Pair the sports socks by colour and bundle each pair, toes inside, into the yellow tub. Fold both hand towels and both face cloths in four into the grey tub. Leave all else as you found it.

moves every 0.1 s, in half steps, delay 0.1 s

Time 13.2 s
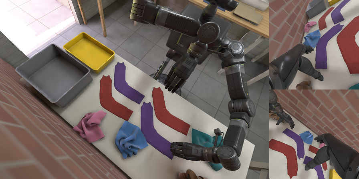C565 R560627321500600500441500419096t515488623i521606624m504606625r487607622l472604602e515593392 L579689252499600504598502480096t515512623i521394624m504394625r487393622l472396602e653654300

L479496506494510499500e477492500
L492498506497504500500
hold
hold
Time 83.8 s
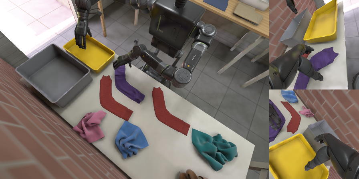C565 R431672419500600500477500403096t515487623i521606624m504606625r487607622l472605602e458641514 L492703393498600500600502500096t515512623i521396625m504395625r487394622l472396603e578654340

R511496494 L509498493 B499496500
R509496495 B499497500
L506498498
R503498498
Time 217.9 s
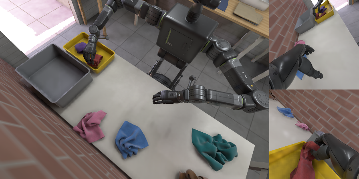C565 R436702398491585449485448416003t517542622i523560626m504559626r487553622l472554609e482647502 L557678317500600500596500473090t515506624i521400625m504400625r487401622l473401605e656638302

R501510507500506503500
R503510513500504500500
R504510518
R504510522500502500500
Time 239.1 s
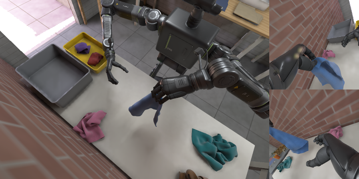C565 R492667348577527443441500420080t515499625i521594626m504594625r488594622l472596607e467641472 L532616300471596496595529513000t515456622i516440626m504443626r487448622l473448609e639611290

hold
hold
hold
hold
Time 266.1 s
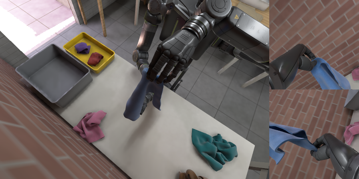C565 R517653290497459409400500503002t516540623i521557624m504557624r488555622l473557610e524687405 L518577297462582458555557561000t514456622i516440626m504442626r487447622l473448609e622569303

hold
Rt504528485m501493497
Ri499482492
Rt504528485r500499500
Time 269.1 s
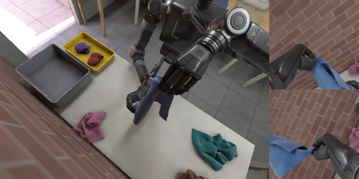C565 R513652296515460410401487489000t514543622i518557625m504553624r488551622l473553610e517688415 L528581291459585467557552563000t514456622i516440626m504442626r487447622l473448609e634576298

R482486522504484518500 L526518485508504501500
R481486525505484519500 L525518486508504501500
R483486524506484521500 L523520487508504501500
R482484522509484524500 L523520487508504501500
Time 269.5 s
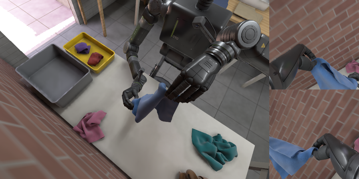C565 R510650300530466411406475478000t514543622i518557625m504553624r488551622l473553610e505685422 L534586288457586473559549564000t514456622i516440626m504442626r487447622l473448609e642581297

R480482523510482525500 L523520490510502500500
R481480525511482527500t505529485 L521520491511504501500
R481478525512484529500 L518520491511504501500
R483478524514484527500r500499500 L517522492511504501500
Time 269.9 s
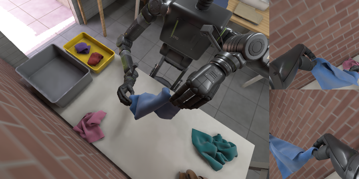C565 R506647304546478414415461464000t514543622i518557625m504553624r488551622l473553610e492678429 L538591286456587480560545566001t514457622i516440626m504442626r487447622l473448609e648586296

R483476524515484529500l500499500 L513522495510504503500
R483474524516484530500 L512524496510504503500
R483472524519486531500 L510524497511504501500
R486470521519488531500e477472523 L509524498511504501500
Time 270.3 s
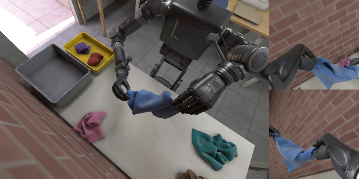C565 R503644309558498419430449451000t515543623i518557625m504554624r488550622l473552610e481668435 L541596284454588488561541567001t514457622i516440626m504442626r487447622l473448609e653591295

R487466523520488532500e505506513 L509526498511502501500
R487466523520490532500e502502509 L509528498514502502500
R486464524520494532500 L507532499514502502500
R486458524520496532500 L507532499514502502500
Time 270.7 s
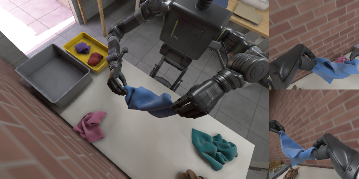C565 R500639313562523425447443438000t515543623i518557625m504554624r488550622l473552610e478665438 L542602284452588497562536569001t514457622i516440626m504442626r487447622l473448609e656594295

R486458524520496532500 L507534502514500502500e517512502
R486456524519498531500 L506536501517500502500
R490454523518500529500 L507536499517500502500
R492454522518502526500 L507538499517500502500
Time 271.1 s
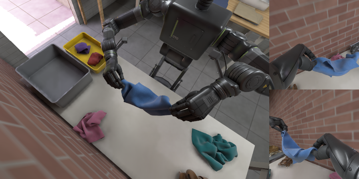C565 R496631318555547431462441429000t515543623i518557625m504554624r488550622l473552610e471655440 L544609284451587507562529573001t514457622i516440626m504442626r487447622l473448609e659598295

R492454519518504526500m501492496 L507538499515498503500
R494456518517506525500 L506540501517498505500
R495458514517508522500 L507540502518498504500
R499460511516508520500 L507540502517498502500
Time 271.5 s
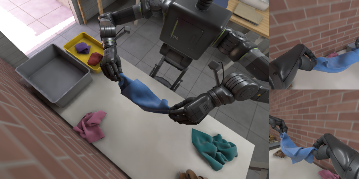C565 R494623322543565437471444423000t515543623i518557625m505554624r488550622l473552610e466644438 L544618284449584517561522576001t514457622i516440626m504443626r487447622l473448609e661602296

R499462508516510518500 L506538501515498503500
R502468506515510516500 L503538500514498505500
R504470502517510515500 L503536500514500505500
R504472499515510513500 L504534502512500503500
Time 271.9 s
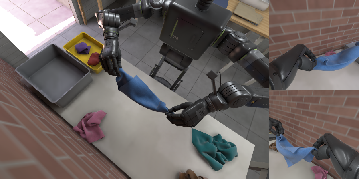C565 R492616324529577443472449418000t515543623i518557625m505554624r488550622l473552610e464636433 L545626284446580525559515579001t514457622i516440626m504443626r487447622l473448609e664607296

R504472499514510512500i502481492 L504534499511500504500
R503474500513512510500 L501532502511500504500
R504476502515512509500 L500530503511500504500e506508501
R506478501515514509500 L498528504510500503500
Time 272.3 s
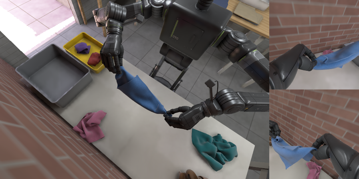C565 R493611323518584449470456416000t517543623i521557625m505553624r488550622l473552610e463629426 L545634284444576532559510580001t514457622i516441626m504443626r487447622l473448609e665610296

R504478499513514507500 L497528505508500504500
R506480498512514506500 L493530508508500504500
R506480498512514506500 L490528510508500504500
R506482498512514506500 L487526513508500504500
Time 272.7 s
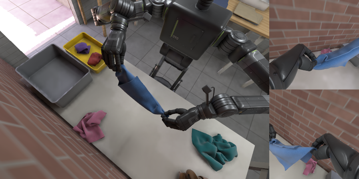C565 R493608323509590457464462415000t517543623i522557625m505553624r488550622l473552610e463622418 L544640285442572537559506580001t514457622i516441626m504443626r487447622l473448609e665612296

R506482498511512504500 L485526514508500504500
R509484498512512503500 L484526515507500502500
R508484497511514501500 L482526516507500502500
R508486497511514501500 L481524518505500503500
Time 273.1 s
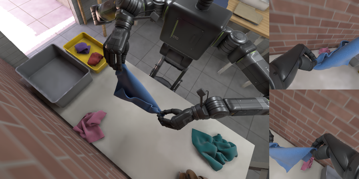C565 R494605322502593464457468415000t517543623i522557625m505553624r488550622l473552610e465615411 L541646287440569541559503580001t514458622i516441626m504443626r487447622l473448609e663615295

R508488497511514501500 L479524519505500503500
R508488497510512500500 L478522520505500503500
R508488497510512500500 L478522520505500503500
R508490497508512501500 L478522520505500503500
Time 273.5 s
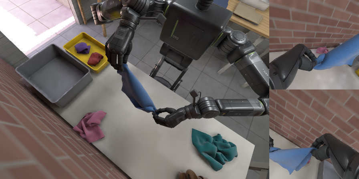C565 R495603321498596472449475418000t517543623i522557625m505553624r488550622l473552610e468609405 L537651291439565544559501580001t514458622i516441626m504443626r487447622l473448609e659618294

R508490497508512501500e512468483 L476522521505500503500e478512494
R507492499507510499500e507472492 L481516518
hold
L499500506
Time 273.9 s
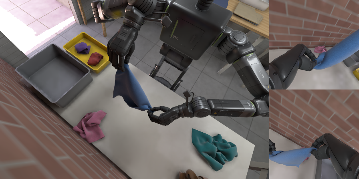C565 R497601320496597478442480421000t517543623i522557625m505553624r488550622l473552610e470603401 L532656294437562547560500580001t514458622i516441626m504443626r487447622l473448609e655621293

hold
hold
hold
hold
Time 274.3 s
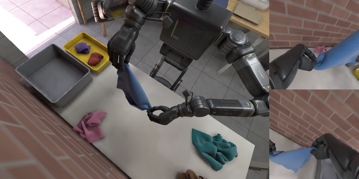C565 R497601320496598478442480421000t517543623i522557625m505553624r488550622l473552610e470603401 L532656294437562547560500580001t514458622i516441626m504443626r487447622l473448609e655622293

L498498504
hold
L499498506
hold
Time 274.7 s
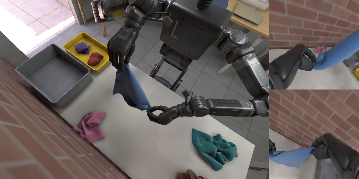C565 R497601320496598478442480421000t517543623i522557625m505553624r488550622l473552610e470603401 L531656294437562547559500580001t514458622i516441626m504443626r487447622l473448609e655622293

hold
hold
hold
hold
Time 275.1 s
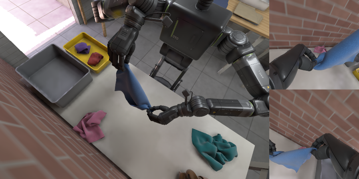C565 R497601320496597478442480421000t517543623i522557625m505553624r488550622l473552610e470603401 L531656295437562547560500580001t514458622i516441626m504443626r487447622l473448609e655622293

hold
hold
hold
Lt505475487i504522491m500510495r501502500
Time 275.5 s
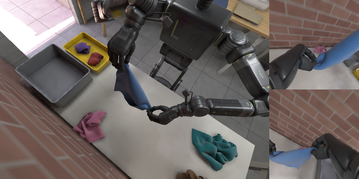C565 R497601320496598478442480421000t517543623i522557625m505553624r488550622l473552610e470603401 L531656295437562547560500580001t514458622i516441626m504443626r487447622l473448609e655622293

Lt503486495i504516495m500506497r501499500l499497500
Lt500502501i501503498m500500499r501494499l499492500
Lt496507502i497499499m500498500r500493499l500491500
Lt497507502i498499499l500494500
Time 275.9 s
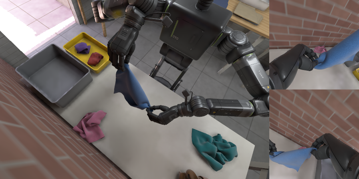C565 R497601320496597478442480421000t517543623i522557625m505553624r488550622l473552610e470603401 L531656295437562547559500580003t518459623i522441626m504442626r488446622l472445609e655622293

Lt497506501m500499500l500497500
Lt499505500i499497500m500497500r500497500l500497500
Lt500503500i500498500l500497500
Lt501501500
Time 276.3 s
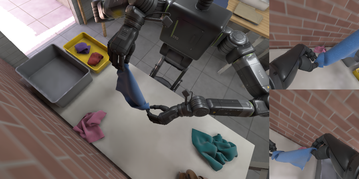C565 R497601320496597478442480421000t517543623i522557625m505553624r488550622l473552610e470603401 L531656295437562547559500580012t514467625i520440625m504440626r487440621l472438609e655622293

hold
Lt500502500i501497500m500497500r500497500l500497500
hold
hold
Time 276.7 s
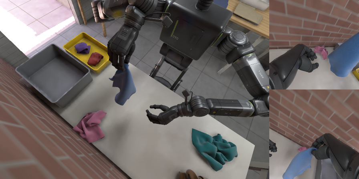C565 R497601320496597478442480421000t517543623i522557625m505553624r488550622l473552610e470603401 L531656295437562547559500580016t515469625i521438625m504438626r487437621l472435609e655622293

hold
Lt500503500i500498500m500498500r500497500l500498500
hold
Lr500498500l500498500
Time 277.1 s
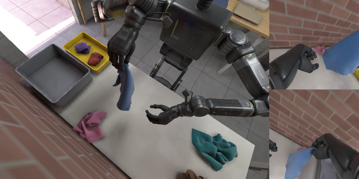C565 R497601320496597478442480421000t517543623i522557625m505553624r488550622l473552610e470603401 L531656295437562547559500580021t515471625i521435625m504435626r487434621l473433609e655622293

hold
hold
hold
Lt500502500i500497500m500497500r500498500l500497500
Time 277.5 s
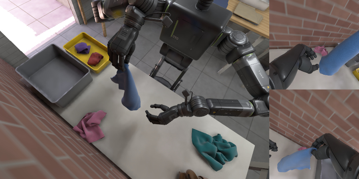C565 R497601320496597478442480421000t517543623i522557625m505553624r488550622l473552610e470603401 L531656295437562547559500580025t515473625i521434625m504434626r487432621l473431609e655622293

hold
Ll500498500
hold
hold
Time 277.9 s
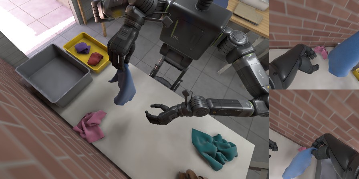C565 R497601320496597478442480421000t517543623i522557625m505553624r488550622l473552610e470603401 L531656295437562547559500580029t514475625i521431625m504431626r487431622l473428609e655622293

hold
L503498500501500502500t501503500i500498500m500498500r500498500l500498500
L509500498502498503500
L519502495504498505500t500504500i500496500m500496500r500496500l500497500
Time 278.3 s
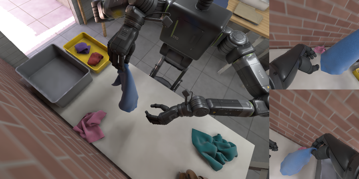C565 R497601320496597478442480421000t517543623i522557625m505553624r488550622l473552610e470603401 L531656295437562547560500580030t515476625i521430625m504430626r487430622l473428609e655622293

L529504492505496506500
L539506488507496509500t500504500i500497500m500497500r500496500l500496500
L549510485510494513500i500498500m500498500
L556512481511494517500t500504500i500497500m500497500r500497500l500496500
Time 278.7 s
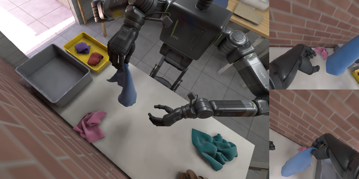C565 R497601320496597478442480421000t517543623i522557625m505553624r488550622l473552610e470603401 L537657293433557547558500582038t515480625i521426625m504426626r487426622l473424609e661623295

L561514480512494519500i500497500m500497500r500497500
L554512485512496516500t500503500i500497500m500497500r500497500l500497500
L540508489509496511500t500503500i500497500m500497500r500497500l500497500e527472509
L525504490505494509500
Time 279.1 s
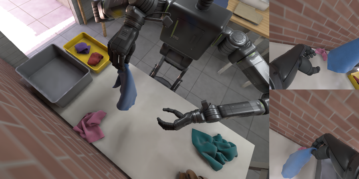C565 R497601320496597478442480421000t517543623i522557625m505553624r488550622l473552610e470603401 L549660289425545549554499584046t515483625i521423626m504423626r487422622l473420609e672622300

L522504493503496508500
Re500500500 L523506494505498506500e533562530
L525502493505500506500e533568533
L522500496e524550527
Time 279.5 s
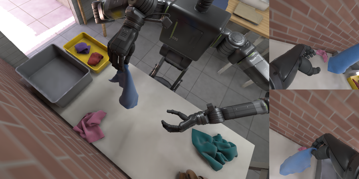C565 R497602320496598479442480421000t517543623i522557625m505553624r488550622l473552610e470604400 L553661287421539547551500586050t515486625i522421625m504421626r487420622l473418609e677623303

R500504503 Le515532516
L504500502500500503500
hold
hold
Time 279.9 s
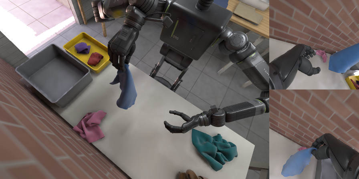C565 R497601320496598478442480421000t517543623i522557625m505553624r488550622l473552610e470602401 L556661286420536547551500586050t515486625i522421626m504421626r487420622l473418609e680629306

hold
hold
hold
hold
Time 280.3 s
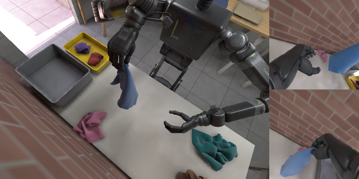C565 R497601320496598478442480421000t517543623i522557625m505553624r488550622l473552610e470602401 L556661286420536547551500586050t515486625i522421625m504421626r487420622l473418609e680629307

hold
hold
hold
hold
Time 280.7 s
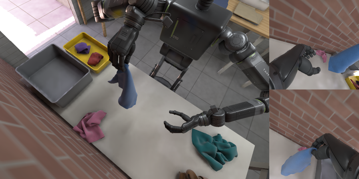C565 R497601320496598478442480421000t517543623i522557625m505553624r488550622l473552610e470602401 L556661286420536547551500586050t515486625i522421626m504421626r487420622l473418609e680629307

hold
hold
hold
hold
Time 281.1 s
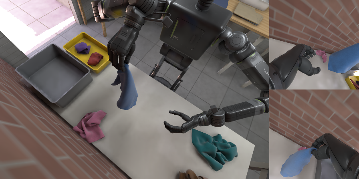C565 R497601320496598478442480421000t517543623i522557625m505553624r488550622l473552610e470602401 L556661286420536547551500586050t515486625i522421626m504421626r487420622l473418609e680629307

hold
hold
hold
hold
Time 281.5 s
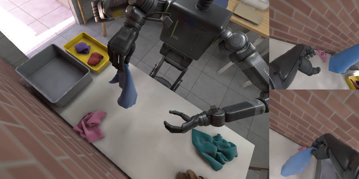C565 R497601320496598478442480421000t517543623i522557625m505553624r488550622l473552610e470602401 L556661286420536547551500586050t515486625i522421625m504421626r487420622l473418609e680629307

hold
hold
hold
hold
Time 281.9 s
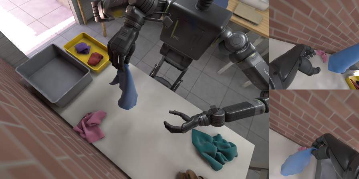C565 R497601320496598478442480421000t517543623i522557625m505553624r488550622l473552610e470602401 L556661286420536547551500586050t515486625i522421625m504421626r487420622l473418609e680629307

hold
hold
hold
hold
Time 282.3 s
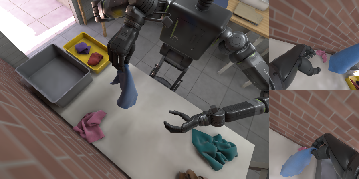C565 R497601320496598478442480421000t517543623i522557625m505553624r488550622l473552610e470602401 L556661286420536547551500586050t515486625i522421626m504421626r487420622l473418609e680629307

hold
hold
hold
hold
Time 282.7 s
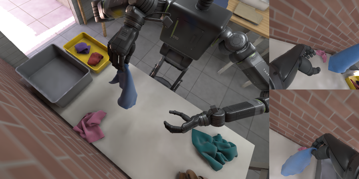C565 R497601320496598478442480421000t517543623i522557625m505553624r488550622l473552610e470602401 L556661286420536547551500586050t515486625i522421625m504421626r487420622l473418609e680629307

hold
hold
hold
hold
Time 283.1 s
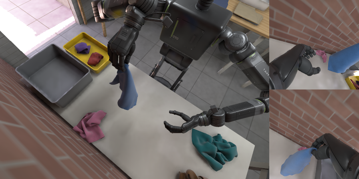C565 R497601320496598478442480421000t517543623i522557625m505553624r488550622l473552610e470602401 L556661286420536547551500586050t515486625i522421626m504421626r487420622l473418609e680629307

hold
hold
hold
hold
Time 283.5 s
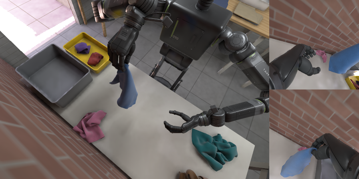C565 R497601320496598478442480421000t517543623i522557625m505553624r488550622l473552610e470602401 L556661286420536547551500586050t515486625i522421626m504421626r487420622l473418609e680629307

hold
hold
hold
hold
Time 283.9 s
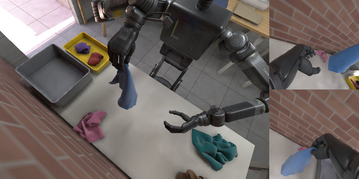C565 R497601320496598478442480421000t517543623i522557625m505553624r488550622l473552610e470602401 L556661286420536547551500586050t515486625i522421625m504421626r487420622l473418609e680629307

hold
hold
hold
hold
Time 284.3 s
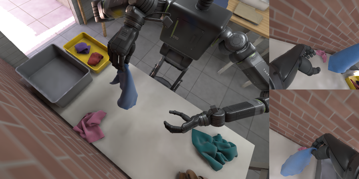C565 R497601320496598478442480421000t517543623i522557625m505553624r488550622l473552610e470602401 L556661286420536547551500586050t515486625i522421626m504421626r487420622l473418609e680629307

hold
hold
hold
R495498504502504506500
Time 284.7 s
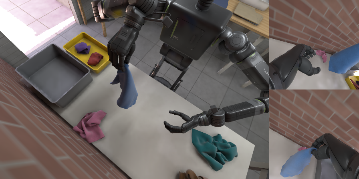C565 R497601320496598478442480421000t517543623i522557625m505553624r488550622l473552610e470602401 L556661286420536547551500586050t515486625i522421626m504421626r487420622l473418609e680629307

R492498503504508512500e504478499
R491498502504512515500e505460506
R490498503505512516500e506456508
R489498506505512516500e508458507
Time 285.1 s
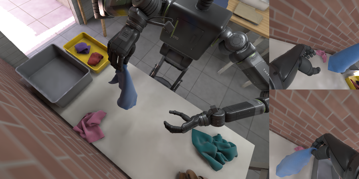C565 R495601320487597481439477424000t517543623i522557625m505553624r488550622l473552610e471598401 L556661286420536547551500586050t515486625i522421626m504421626r487420622l473418609e680629307

R491498505507512515500e509458505
R490496503505512513500e512456503
R490498503507512515500e514458502
R490498503505512516500e516458500
